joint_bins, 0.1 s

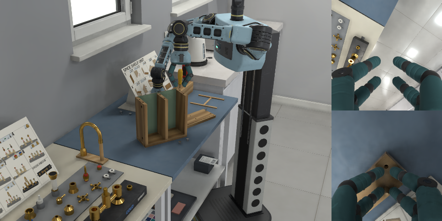R joints 60 64 -107 100 -116 50 -130, 367 -323 857, 0 0 -100, 100 -5 0, 7, tips 19 -11 131, 19 12 131, -19 12 131, -19 -12 131. L joints 136 58 -124 103 -78 94 -158, 473 326 1271, 8 18 -98, -96 28 -3, 18, tips 19 17 131, 19 -17 131, -19 -17 131, -19 17 131. Torso joints 872. Base. Camera 1010 1743 1869, -29 -86 -43, -95 32 0

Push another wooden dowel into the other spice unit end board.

128 128 128 128 128 128 128 0 128 129 128 128 126 128 128 128 128 128 128 128 128 128 128 128 128 128 128 39 128 128 128 128 128 128 128 128 128 128 128 128 128 128 128 128
